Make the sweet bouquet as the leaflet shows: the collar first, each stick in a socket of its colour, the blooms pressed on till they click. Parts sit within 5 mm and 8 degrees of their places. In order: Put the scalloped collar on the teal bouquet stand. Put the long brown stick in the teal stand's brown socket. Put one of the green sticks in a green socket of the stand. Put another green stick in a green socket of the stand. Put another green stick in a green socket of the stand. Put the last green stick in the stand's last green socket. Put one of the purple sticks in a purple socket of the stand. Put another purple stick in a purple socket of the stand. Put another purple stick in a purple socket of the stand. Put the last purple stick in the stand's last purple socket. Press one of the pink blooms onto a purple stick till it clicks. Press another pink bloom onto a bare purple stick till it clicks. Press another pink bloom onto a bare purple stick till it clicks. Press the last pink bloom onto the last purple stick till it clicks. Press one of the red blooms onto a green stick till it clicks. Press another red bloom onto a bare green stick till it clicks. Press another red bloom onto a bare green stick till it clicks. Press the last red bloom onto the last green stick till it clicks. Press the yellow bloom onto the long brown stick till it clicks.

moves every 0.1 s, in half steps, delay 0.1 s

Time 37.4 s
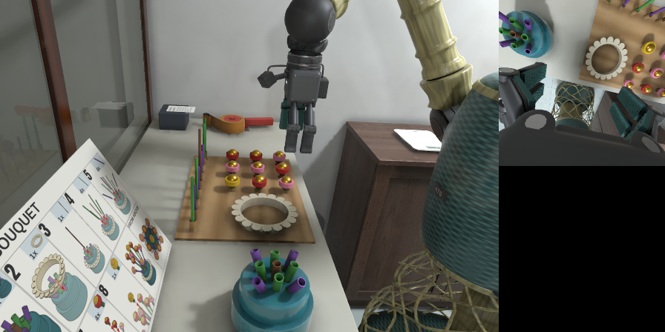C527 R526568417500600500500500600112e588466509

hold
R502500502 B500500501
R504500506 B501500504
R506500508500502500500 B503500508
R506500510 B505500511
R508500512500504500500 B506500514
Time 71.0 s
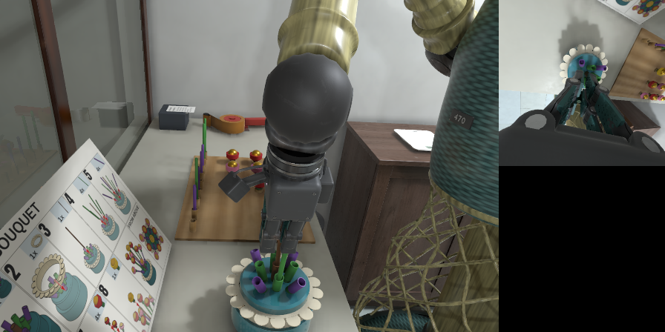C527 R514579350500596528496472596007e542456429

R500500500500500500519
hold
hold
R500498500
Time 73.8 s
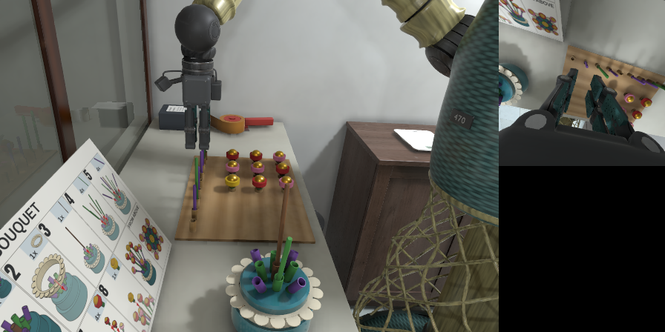C527 R474577434500600502496498600026e532452512

R469544571498500500500
R479538547
R490530523
R499520506
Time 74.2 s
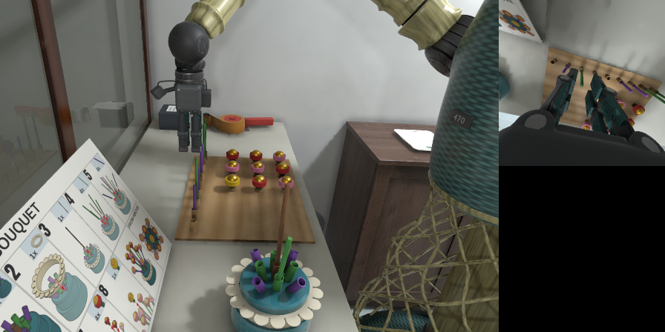C527 R468586447501600500496500600026e530459523

R502512500
hold
hold
hold
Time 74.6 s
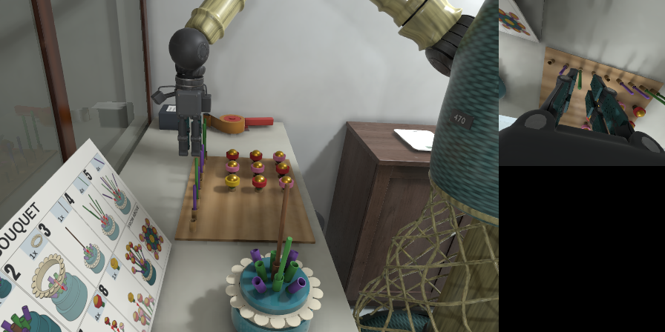C527 R468589448500600500496500600026e529460523

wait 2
R500500498
hold
R501500496
hold
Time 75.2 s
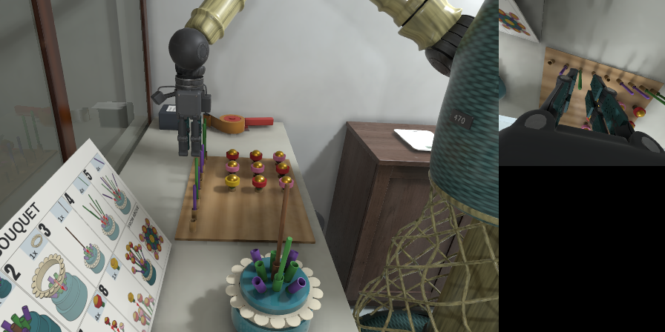C527 R468589448500600500496500600026e529460522

hold
hold
R500520502500502500500
R498540502e484524497
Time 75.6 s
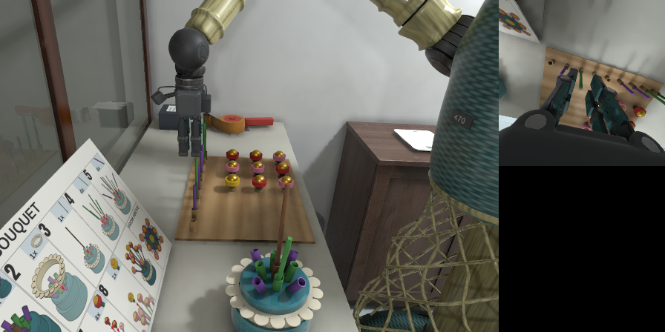C527 R468589447500600500496500600026e529460522

R498550500
R500546500
R502526500500500500500
hold
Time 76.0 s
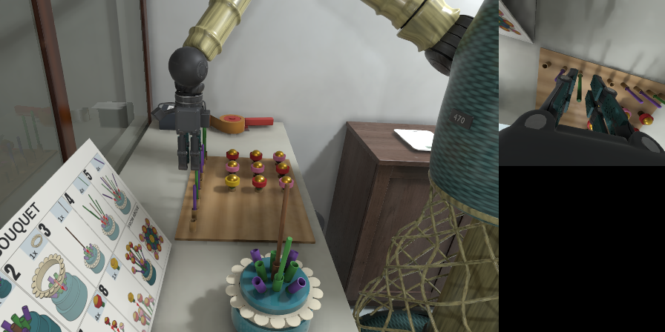C527 R468599448501600500497500600026e526465520

R500498498
R500498498500500500474
hold
R500500500
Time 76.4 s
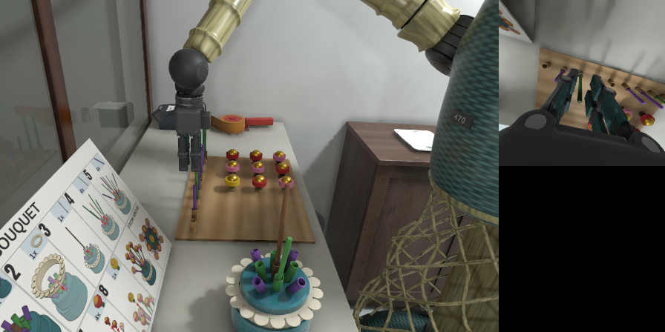C527 R468599448501600500497500600016e525466520

hold
R500496500
R500480500
R500460498
R503438494e520476514
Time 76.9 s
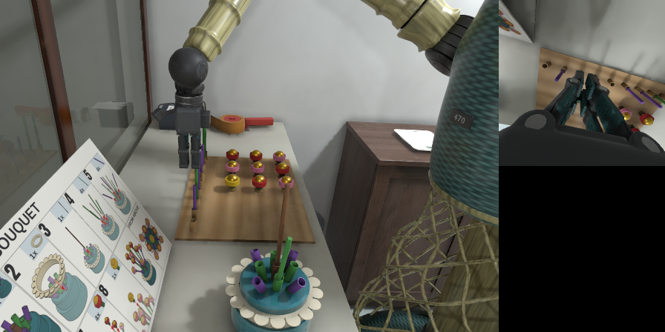C527 R468598448501600500497500600007e526465520

R505426485e522470512
R513426462500500498500
R522430435501500494500
R528442414501500492500e500478453
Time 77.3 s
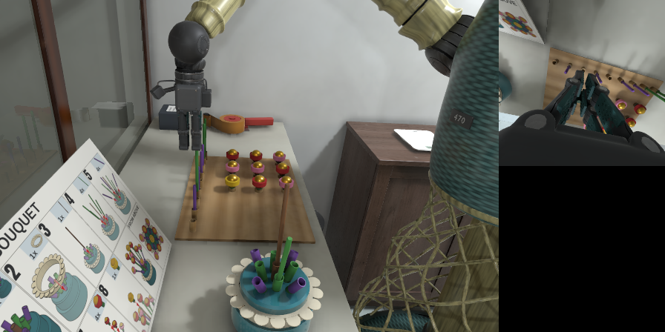C527 R469583444501600500497500600007e530458521

R528452403499500492500e494488446
R526462403500500490500e489494439
R526466401500500488500e486500434
R527472397499500486500e484506432
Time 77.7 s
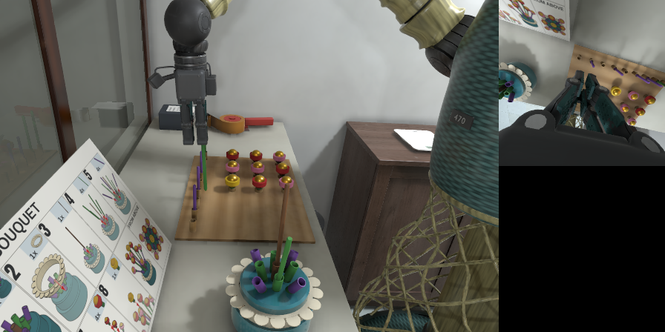C527 R474573427506600501497499600007e530454509

R527476395499500486500e484510430
R529480398500500488500e485514428
R529482398500500488500e485516426
R531486396498500487500e487518424
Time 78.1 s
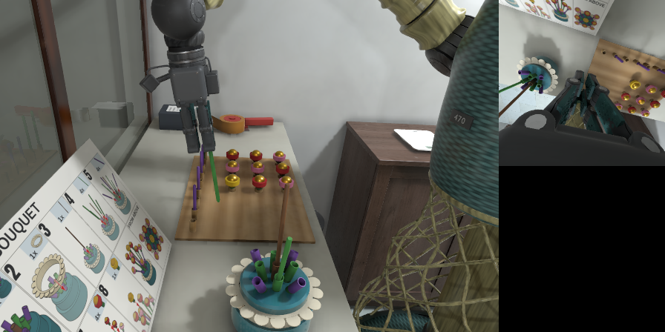C527 R480567405516599501497500600007e526456493

R531488396498500489500e490518423
R535492397499500492500e492518421
R537496401499500492500e496518424
R537504411e498518433
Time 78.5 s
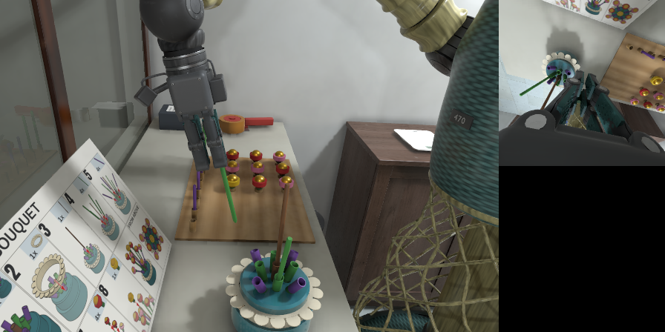C527 R488564380525597501496499600007e524459476

R533512429498500498500
R526518458
R515522484
R506520499
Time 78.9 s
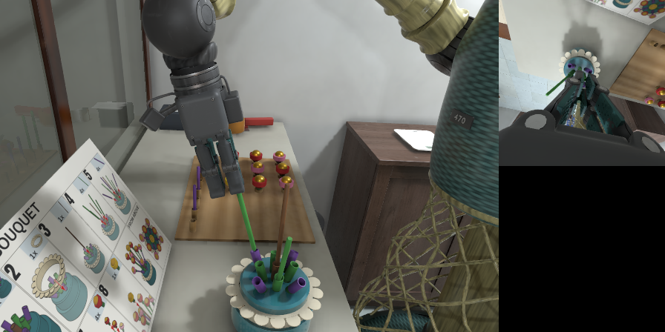C527 R494565365527596502496500600007e524462464

R504514501
hold
hold
hold
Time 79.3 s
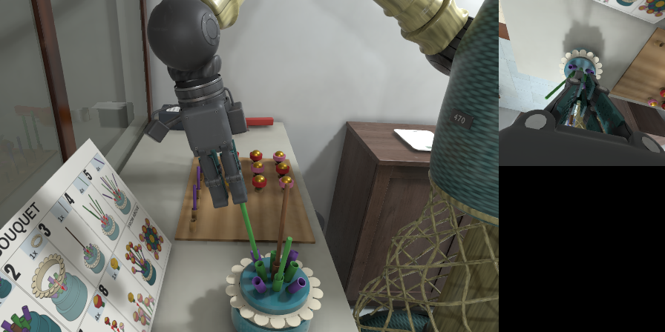C527 R496569364527596501496500600007e524463463

hold
hold
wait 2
R502500502
hold
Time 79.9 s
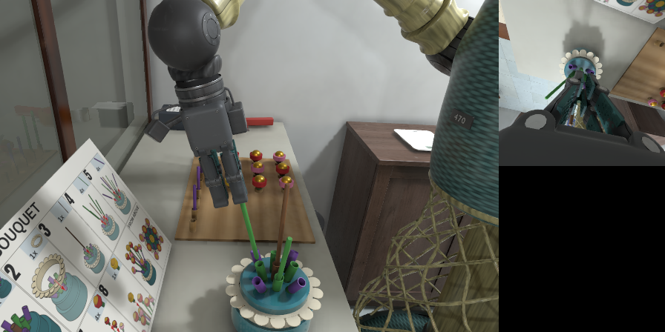C527 R496569364527596501496500600007e524463463

hold
hold
R502506500
R504514503500500498500
R504520503
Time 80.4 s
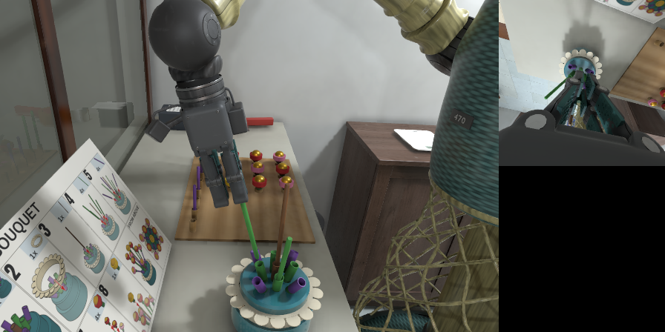C527 R496570364527596501496500600007e524463463

R504522501
R508524499
R510528500e494514499
R510530502e492516499
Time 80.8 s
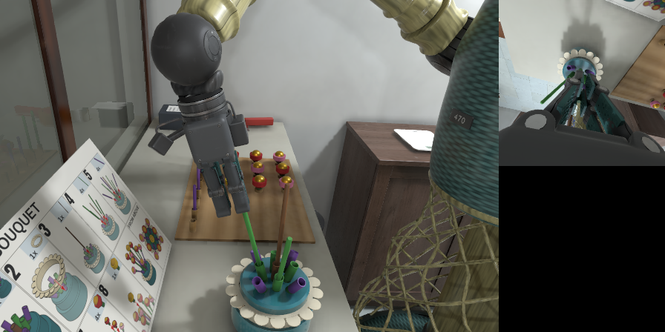C527 R497574364528596501496500600007e523465463

R508526501
R504516501
hold
hold
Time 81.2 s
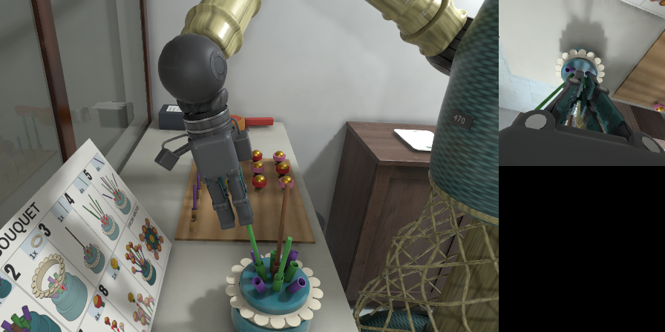C527 R499580365528596501496500600007e522468462

hold
R502498500500500500519
hold
hold
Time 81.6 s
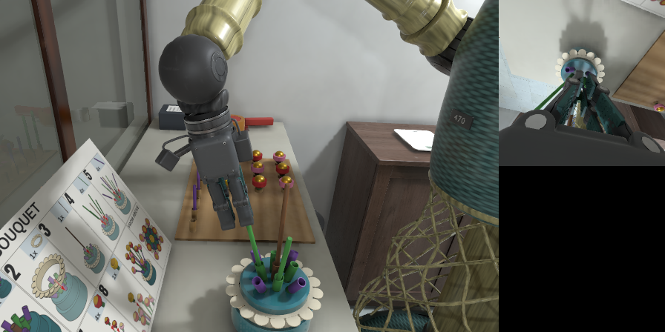C527 R499580365528596501496500600015e522468462

hold
R496490499
R490472498
R487454506
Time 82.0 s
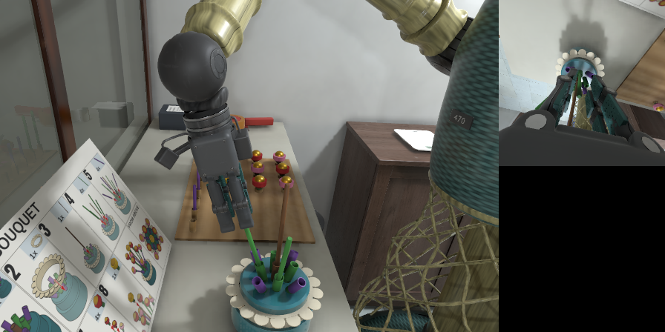C527 R498578365528596501496500600026e522467462

R483448515e506480521
R477452538e503480539
R471464572e503478564
R470476596500500502500e504476580
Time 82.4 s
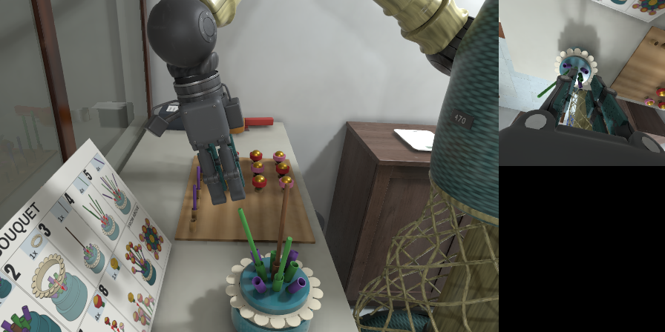C527 R494568370528596501496500600026e523463467

R472486609501500504500e506478589
R474494609501500506500e508480587
R476500607501500506500e511482585
R476504609501498506500e513484586
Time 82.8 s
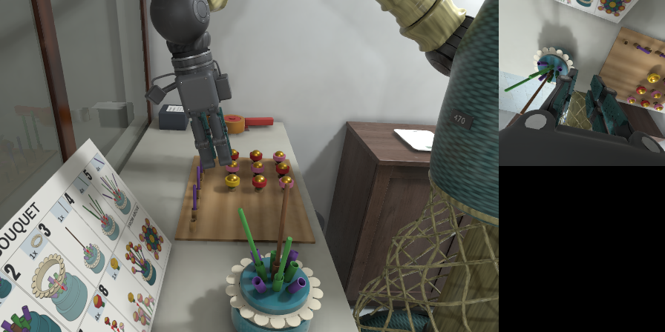C527 R488566394524597500496501600026e525458486

R477506612501498506500e515488584
R478506610501500506500e519490583
R478508610502500509500e522492581
R478508610502500509500e524492582
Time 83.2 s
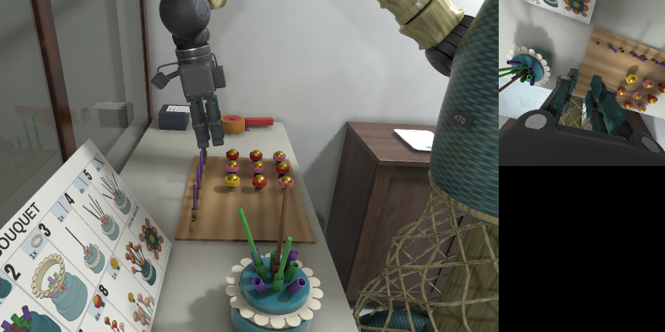C527 R483567415520598500496501600026e528455505

R478512610501500508500e524494580
R478512610500500510500e526498580
R480514610500500510500e528502578
R480516608501500508500e529504574
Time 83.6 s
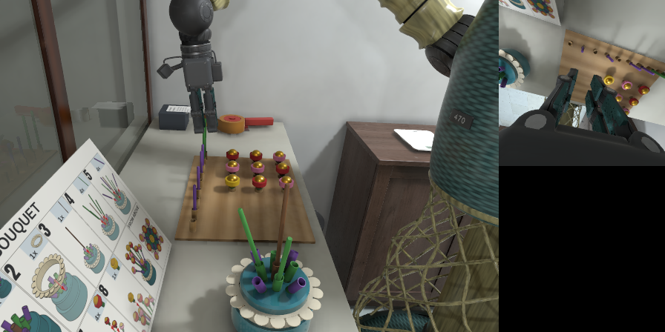C527 R478569439514599500496501600026e533455523

R480516608502500509500e529506573
R480518608502500509500e529510573
R480518608501500508500e531514573
R480518610501500506500e532516571
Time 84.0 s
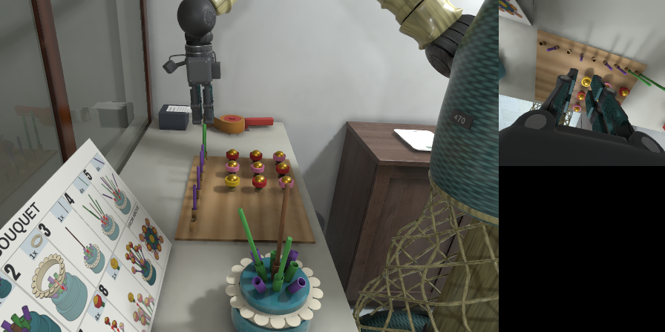C527 R473574466506600500496501600026e540456540

R482520609503500507500e530520567
R480524606503500507500e531524565
R480526606501500506500e530526560
R481528602e526528556
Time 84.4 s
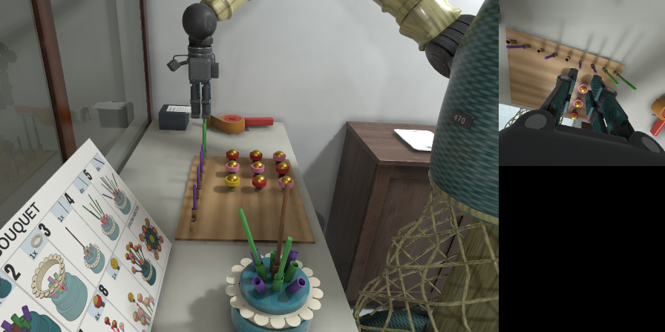C527 R469579490502600500496500600026e547461556

R482530596502500502500e522530549
R486530575e514526535
R494530546e505518519
R496522520e497512506
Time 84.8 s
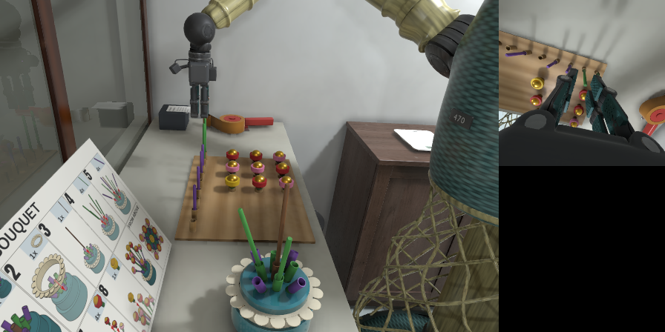C527 R466585507501600499496501600026e552468567

R499516504
R500508498
hold
hold
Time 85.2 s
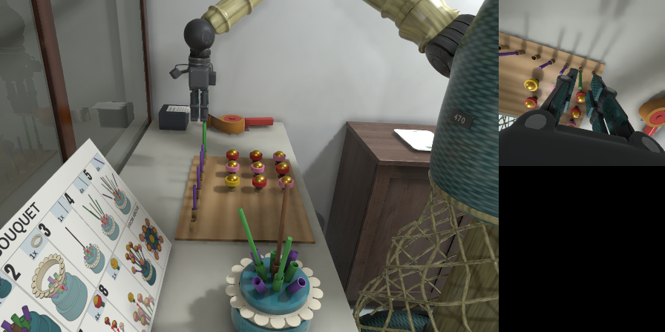C527 R465589510500600500496500600026e551470568

hold
hold
hold
R501498496
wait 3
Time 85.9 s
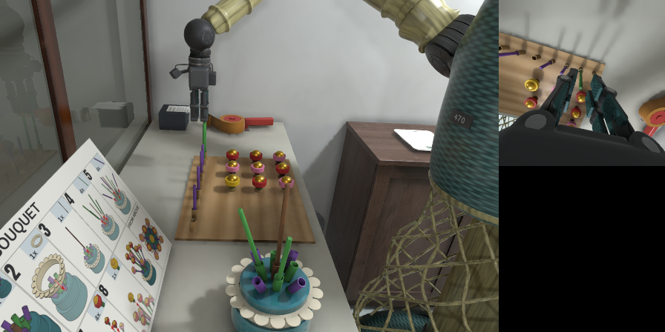C527 R466589509500600500496500600026e551470567

R498520500
R498540502
R498550500
R500546498498502500500e484524497
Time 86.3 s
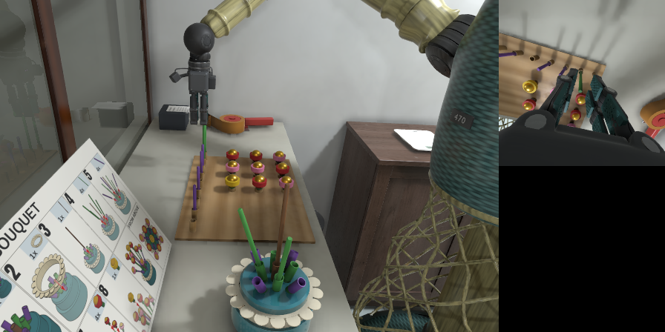C527 R465593510500600500496500600026e549471566

R502526498e491518502
Re499506504
hold
R500500498502500500474
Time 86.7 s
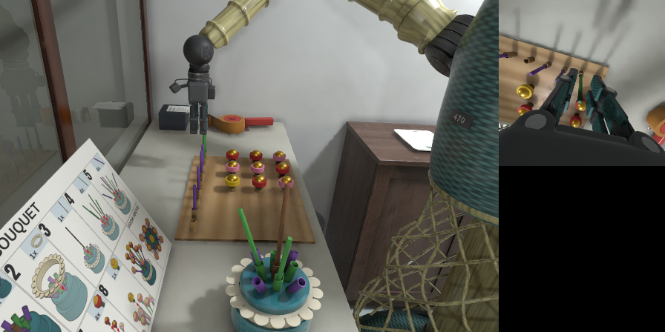C527 R465599510501600499497501600026e547474566

hold
hold
hold
R502494500
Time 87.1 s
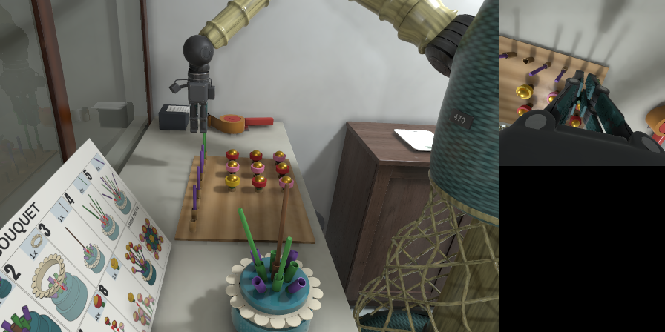C527 R465599509501600500497500600007e546474565

R500478500
R500460498
R501444494e521482510
R506436487
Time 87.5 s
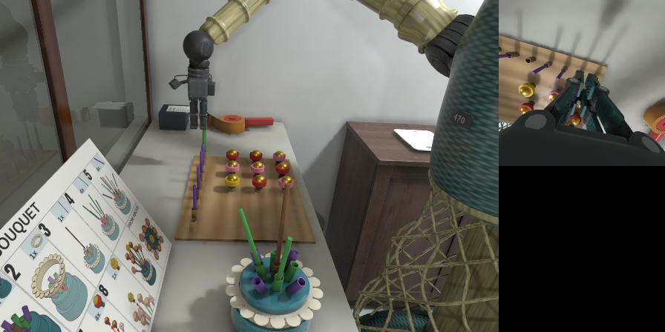C527 R465595510500600500497500600007e548472566

R517436462500500500500
R528444434
R536452413500498502500e503460472
R542460406499500504500e500462469
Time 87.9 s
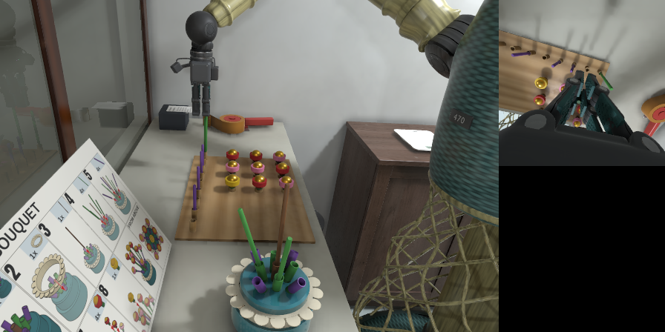C527 R468582502500600500497500600007e552465564

R546466405499500504500e497462463
R546470405499500504500e496460457
R546474403499500504500e495462452
R549476401497500506500e493460448
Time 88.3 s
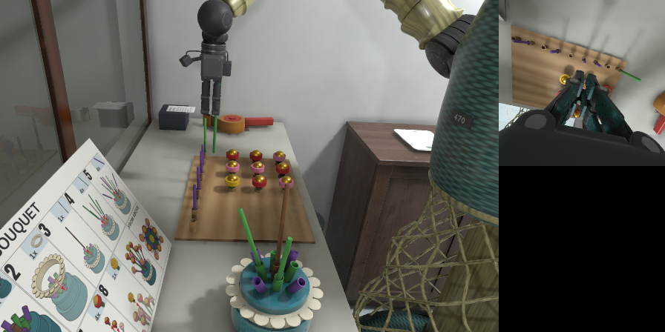C527 R478575482496600500497499600007e551456556

R551478402497500506500e494458444
R551480402499500506500e493460438
R549482401499498506500e492460433
R549482401499498506500e495460430
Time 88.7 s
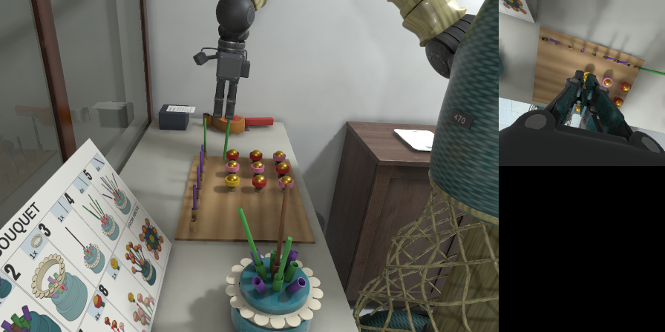C527 R487570463492600500497500600007e550446543

R551482402499500508500e498460424
R550486404499500508500e498462420
R548486403499500508500e501462415
R551488402499500508500e502464411
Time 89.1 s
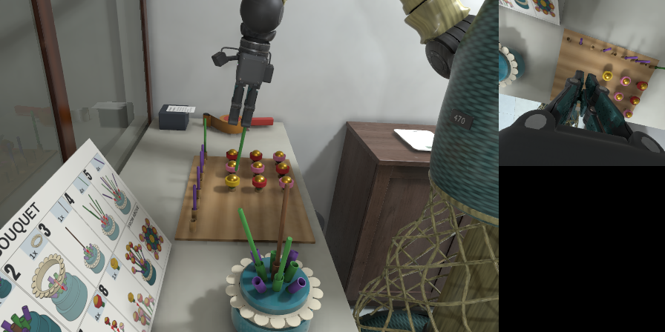C527 R498567442487599500496499600007e549437526

R551488402499500506500
R551488402497500506500
R549490399497498506500e511472405
R549490401499498506500e511478405
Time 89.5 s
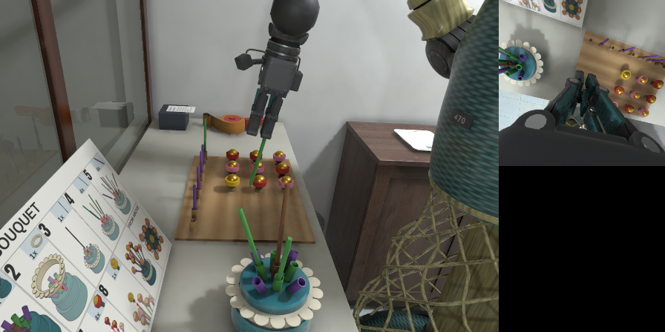C527 R510564419481598500497500600007e551429504

R547492401499500506500e516480403
R547494401499500506500e518484402
R547496399499500506500e518490404
R547496399e519494406
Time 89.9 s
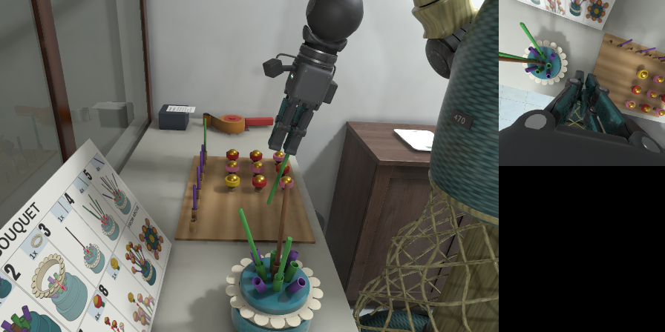C527 R520562397476597500496499600007e554424482

R545498398497500504500e517500408
R540502402e514504413
R534506415e510510423
R525512431e507514438
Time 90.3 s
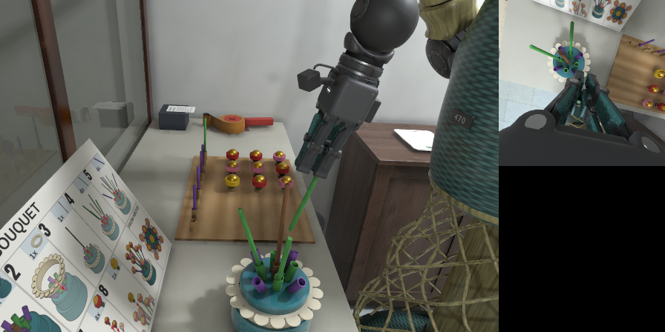C527 R530562375473596500497499600007e558424462

R512518459500498502500e499514459
R501520484e496512477
R494516497e496506489
R496512499e497504493
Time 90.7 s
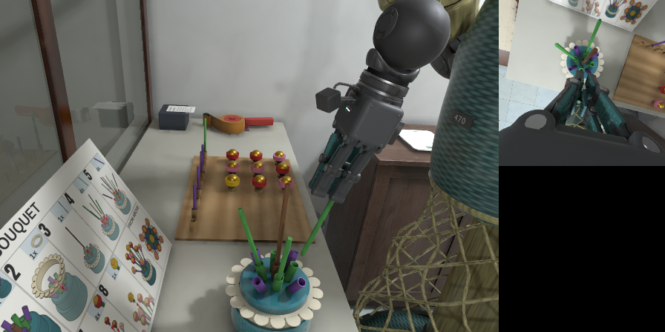C527 R533565365472596500496499600007e559427451

Re498502498
R500502500
hold
hold
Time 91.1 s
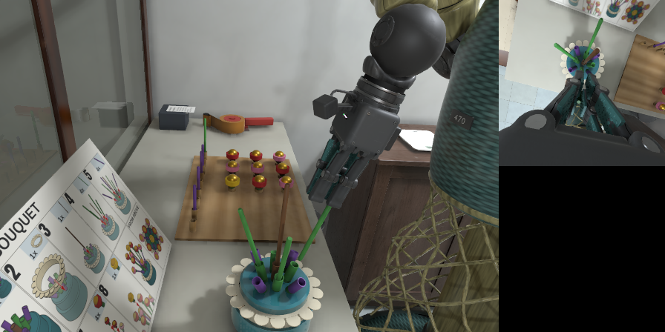C527 R533567365472596499496499600007e558427450

hold
hold
R500500502
hold
hold
